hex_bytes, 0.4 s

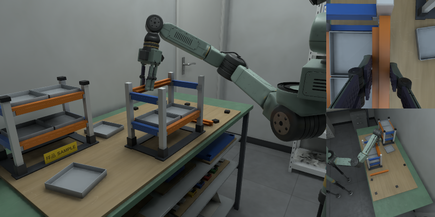R -74 212 948, -15 97 -21, -80 0 60, 26. Base. Camera 461, 0 31 95, 100 1 0

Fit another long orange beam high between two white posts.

7F680585B800800800DD0800800800
